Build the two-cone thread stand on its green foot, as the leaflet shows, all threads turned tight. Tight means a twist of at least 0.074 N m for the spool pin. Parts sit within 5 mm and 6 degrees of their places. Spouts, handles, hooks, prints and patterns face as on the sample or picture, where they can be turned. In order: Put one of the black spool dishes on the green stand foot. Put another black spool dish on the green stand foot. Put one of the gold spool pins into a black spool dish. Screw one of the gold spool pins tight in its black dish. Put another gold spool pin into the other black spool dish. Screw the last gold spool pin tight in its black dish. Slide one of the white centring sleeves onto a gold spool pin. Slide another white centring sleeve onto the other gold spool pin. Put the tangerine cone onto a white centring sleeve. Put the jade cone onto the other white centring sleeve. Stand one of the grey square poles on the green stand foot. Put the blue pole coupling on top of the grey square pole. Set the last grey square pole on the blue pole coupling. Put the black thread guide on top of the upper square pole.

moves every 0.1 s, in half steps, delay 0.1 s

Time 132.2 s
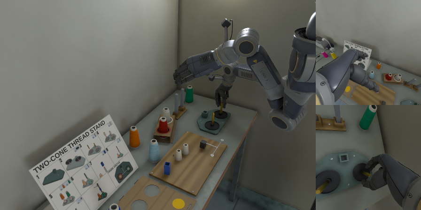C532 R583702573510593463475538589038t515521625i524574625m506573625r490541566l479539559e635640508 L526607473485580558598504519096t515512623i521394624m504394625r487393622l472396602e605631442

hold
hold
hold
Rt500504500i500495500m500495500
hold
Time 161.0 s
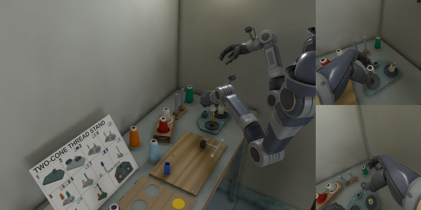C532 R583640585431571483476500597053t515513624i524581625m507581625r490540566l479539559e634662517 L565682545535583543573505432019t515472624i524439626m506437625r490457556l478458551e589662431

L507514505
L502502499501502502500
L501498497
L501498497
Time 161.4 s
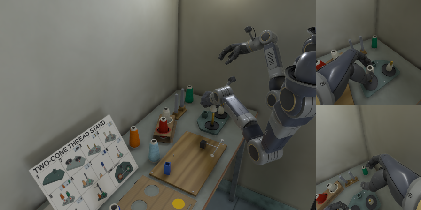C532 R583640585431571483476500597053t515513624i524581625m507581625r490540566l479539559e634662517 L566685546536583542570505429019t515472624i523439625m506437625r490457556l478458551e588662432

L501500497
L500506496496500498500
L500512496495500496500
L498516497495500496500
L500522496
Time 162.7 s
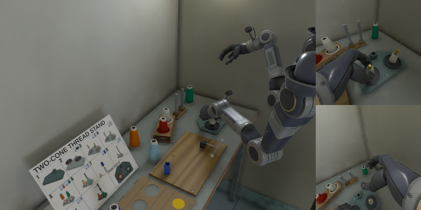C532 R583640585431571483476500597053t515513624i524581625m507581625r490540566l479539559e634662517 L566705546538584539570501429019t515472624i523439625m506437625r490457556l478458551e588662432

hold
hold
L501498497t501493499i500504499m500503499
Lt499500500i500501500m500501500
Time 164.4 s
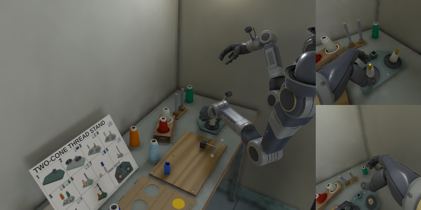C532 R583640585431571483476500597053t515513624i524581625m507581625r490540566l479539559e634662517 L566705546538584539570501429058t515490624i523417626m506417625r490460564l478459558e588662432

L498442497r500499501l501501502
L483436491500498500500
L463436484502492499500
L437448471502486499500
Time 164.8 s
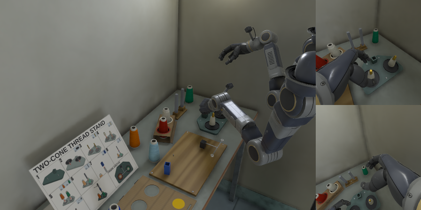C532 R583640585431571483476500597053t515513624i524581625m507581625r490540566l479539559e634662517 L564693545538584539571501430064t515493624i523414626m506414625r490460566l479461560e588662432

L416464463501482497500
L404476458502480496500
L404482458503480498500
L403486456502480499500
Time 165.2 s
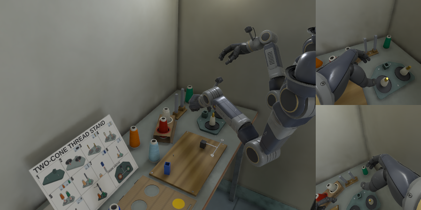C532 R583640585431571483476500597053t515513624i524581625m507581625r490540566l479539559e634662517 L547684539534583545579501439064t515493624i523414626m506414625r490460566l479461560e585662431

L403488456502478499500
L404488458502478499500e487494510
L404490458502480499500e485492513
L404494458503480498500
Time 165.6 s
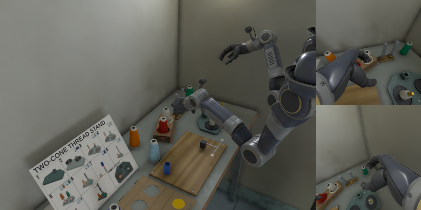C532 R583640585431571483476500597053t515513624i524581625m507581625r490540566l479539559e634662517 L523681529526581552589500454064t515493624i523414626m506414625r490460566l479461560e581661433

L403498456503478498500
L403498456503478501500
L404500458503478501500
L404500458503478501500
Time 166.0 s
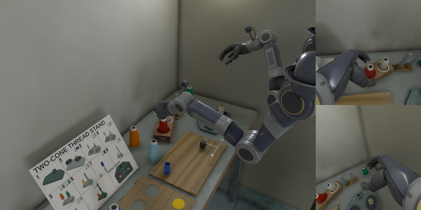C532 R583640585431571483476500597053t515513624i524581625m507581625r490540566l479539559e634662517 L504681522520580556594500467064t515493624i523414626m506414625r490460566l479461560e577659434

L404502458502478499500
L404506458502478499500
L407510459503480501500
L415516461503480501500
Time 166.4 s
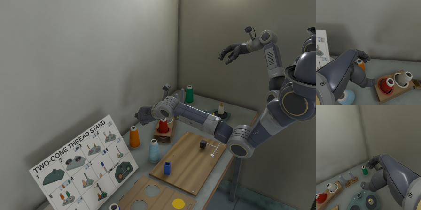C532 R583640585431571483476500597053t515513624i524581625m507581625r490540566l479539559e634662517 L482682513511579560598500483064t515493624i523414626m506414625r490460566l479461560e569656437

L427522466503482501500
L449524476503488501500
L473522485
L491514492500496500500
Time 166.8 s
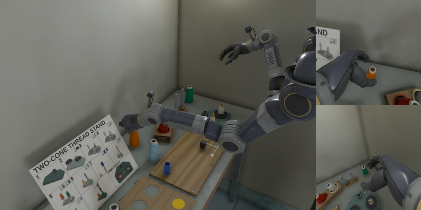C532 R582640585431571483476500597053t515513624i524581625m507581625r490540566l479539559e634662517 L466687507504578563600500494064t515493624i523414626m506414625r490460566l479461560e561651438

hold
hold
L502498499
L502500499t500496500i500503500m500504500
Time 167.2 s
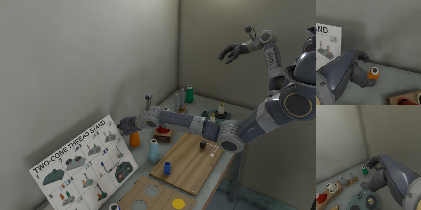C532 R583640585431571483476500597053t515513624i524581625m507581625r490540566l479539559e634662517 L464688506503578563600500496064t515493624i523414626m506414625r490460566l479461560e560651438

L501506506t500495500m500505500
L501516513i500503500m500505500
L502524520t500496500i500504500m500505500
L503530521t500496500i500504500m500505500
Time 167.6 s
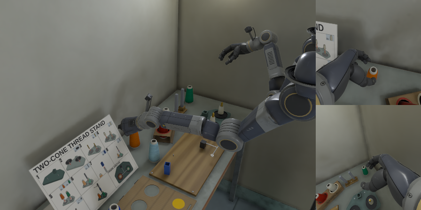C532 R583640585431571483476500597053t515513624i524581625m507581625r490540566l479539559e634662517 L464691509503578563600500496055t515488624i523418626m506419625r490460566l479461560e560650439

L503534517t500496500i500505500m500505500
L501532506t500496500i500505500m500505500
L500524500t500496500i500506500m500505500
L501516497t500496500i500506500m500505500
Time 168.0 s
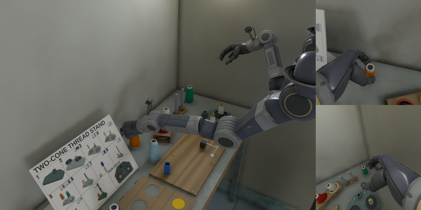C532 R583640585431571483476500597053t515513624i524581625m507581625r490540566l479539559e634662517 L464699512503578563600500496042t515483624i523425626m506426625r490460566l479461560e557648440

L502508496t500496500i500506500m500505500
Lt500496500i500506500m500505500
Lt500501500i500507500m500501500
Li500507500m500499500
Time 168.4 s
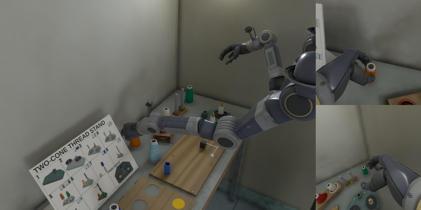C532 R583640585431571483476500597053t515513624i524581625m507581625r490540566l479539559e634662517 L464700512503578563600500496035t515481625i523431626m506430626r490460566l479461560e557648440

Lt500492499i500503499m500503499r500500499l500500499
Lt501484497i499504498m500507498r500500497l500500497
Lt501486497i499503498m500505498
L502496499i499506498m500505498r500500497l501500497
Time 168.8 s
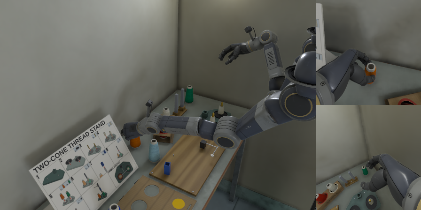C532 R583640585431571483476500597053t515513624i524581625m507581625r490540566l479539559e634662517 L464700512503578563600500496033t515480624i524432626m506431625r490460564l479460558e557648440

L502486499t501487498i499507498m500506498r500500497
L501474497r500500497l501499498
L501470497r500500497l500500498
L501472497t501486497m500507498r500500497l500500498
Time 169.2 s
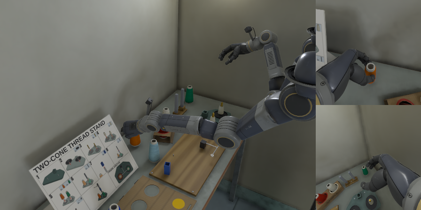C532 R583640585431571483476500597053t515513624i524581625m507581625r490540566l479539559e634662517 L464697512503578563600500496033t515480624i524432625m506431625r490460561l479460555e558649440

L501480497i499507498l500500498
Lt501485497r500499498l500499498
Li499508498l500499498
Lr499499498
L505496497t501484497r499499499l500499499
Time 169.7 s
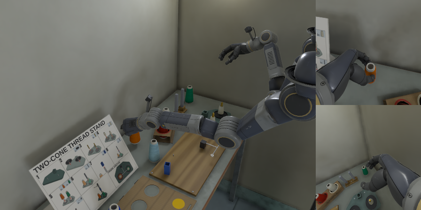C532 R583640585431571483476500597053t515513624i524581625m507581625r490540566l479539559e634662517 L464694512503578563600500496033t515479624i524432625m506431625r491459558l479459552e558649440

L520480491500504500500m500508498
L538464483500508500500r500498499
L564458475500512500500t501483496i499509498
L586460469500516500500t501482496
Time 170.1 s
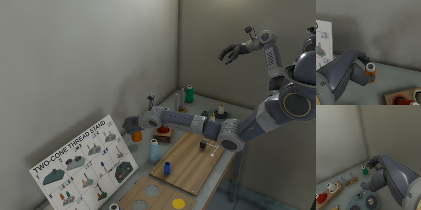C532 R582640585431571483476500597053t515513624i524581625m507581625r490540566l479539559e634662517 L468690510504578563600500493033t515479624i524432625m507431625r490458556l478458551e562652439

L598462469498518501500m499509497
L601466474497520499500
L600470482499520498500
L601472488499522498500
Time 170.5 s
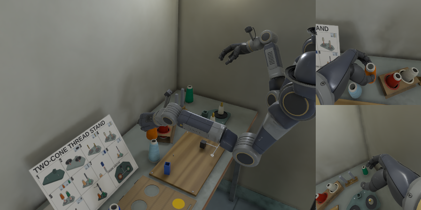C532 R583640585431571483476500597053t515513624i524581625m507581625r490540566l479539559e634662517 L488682504511579560598500481032t515479624i524432625m506431625r490457556l478458551e575661430

L604472496499524498500
L604474505499524498500
L603474515497522499500
L602476524497524499500
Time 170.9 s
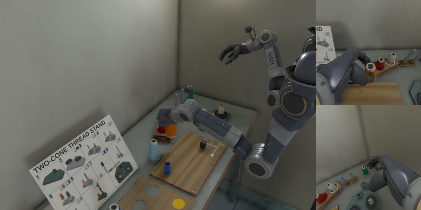C532 R583640585431571483476500597053t515513624i524581625m507581625r490540566l479539559e634662517 L511676503521579557594499466032t515479624i524432625m506431625r490457556l478458551e584665421

L598478534499524498500
L594480543499524498500
L589480555497524499500
L584482562498522501500
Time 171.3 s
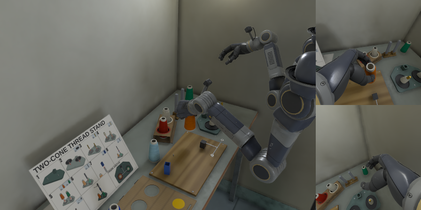C532 R583640585431571483476500597053t515513624i524581625m507581625r490540566l479539559e634662517 L533672510531580551587498450032t515479624i524432625m506431625r490457556l478458551e587666418

L580486567498522501500e500490537
L577490573500522500500
L569492580500520500500
L563496581498518501500
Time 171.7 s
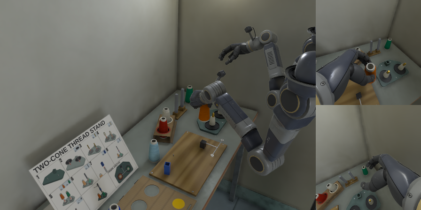C532 R583640585431571483476500597053t515513624i524581625m507581625r490540566l479539559e634662517 L551669525539581544577498436032t515479624i524432625m506431625r490457556l478458551e587664425

L555500579498516501500
L544506569500514500500
L531514549500510500500
L518518527500506500500
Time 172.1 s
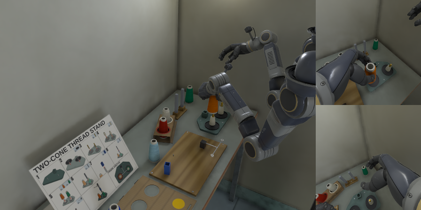C532 R583640585431571483476500597053t515513624i524581625m507581625r490540566l479539559e634662517 L563669542544582537568497427032t515479624i524432625m506431625r490457556l478458551e585660436

L508510509
hold
L501498497t503482496
hold
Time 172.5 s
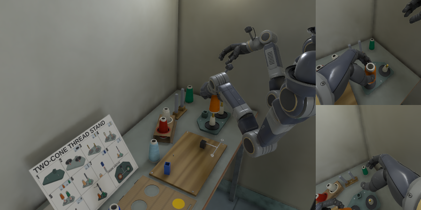C532 R583640585431571483476500597053t515513624i524581625m507581625r490540566l479539559e634662517 L566672546545582536566497425032t515479624i524432625m506431625r490457556l478458551e585659439

L501500497
L501506497
L498510497503500501500
L498514497
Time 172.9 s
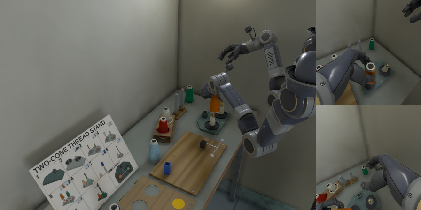C532 R583640585431571483476500597053t515513624i524581625m507581625r490540566l479539559e634662517 L566673546545582536566497425032t516479624i524432625m506431625r490457556l478458551e585659438

L500520496503500501500
L501530497t500482496
L501538497
L501546497
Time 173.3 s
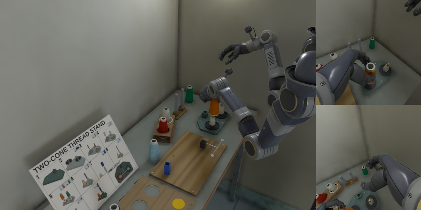C532 R583640585431571483476500597053t515513624i524581625m507581625r490540566l479539559e634662517 L565678546544582537566498425032t516479624i524432625m506431625r490457556l478458551e585660436

L501554497
L501558497
L501554497
L500540496
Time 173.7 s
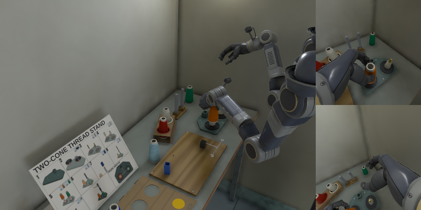C532 R583640585431571483476500597053t515513624i524581625m507581625r490540566l479539559e634662517 L566689546544581537566498425032t515479624i524432625m506431625r490457556l478458551e586661434

L500524496
L501512497
L501506497
L501502497
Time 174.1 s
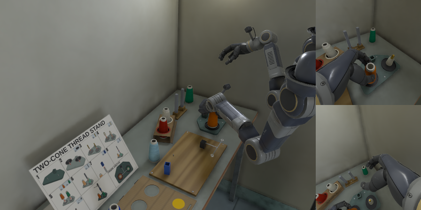C532 R583640585431571483476500597053t515513624i524581625m507581625r490540566l479539559e634662517 L565696546544581537566499425032t515479624i524432625m506431625r490457556l478458551e586661433

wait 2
Lt500491498i499505499m500504498
L501498497t500499500i500500501m500501500
Lt500501500i500498500m500498500
Lt500502500i500497500m500497500
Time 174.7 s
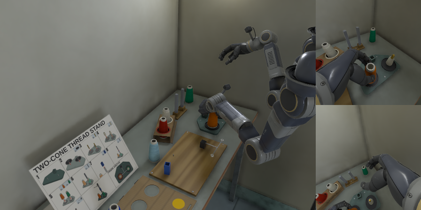C532 R583640585431571483476500597053t515513624i524581625m507581625r490540566l479539559e634662517 L565696546544582537566499425035t515481624i524432626m506431625r490457556l478458551e586661433

Lt500503500i500496499m500496500
Lt500507500i500490500m500491500r500501502l500501501
Lt500508500i500488500m500489500r500503503l500501503
Lt500505500r500502506l500501503
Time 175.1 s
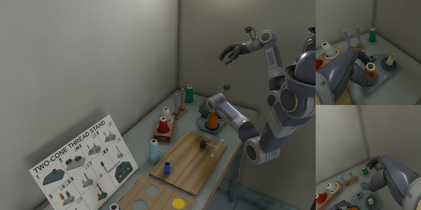C532 R583640585431571483476500597053t515513624i524581625m507581625r490540566l479539559e634662517 L565696546544582537566499425048t515486624i524424626m506423625r490458557l478459552e586661433

Lr500501504l501502506
Li500499500
R493500504502502499500t500495500i500506500m500506500 L501490497r500500502l500500503
R480502514501510497500 L501474497r500500502l500500502
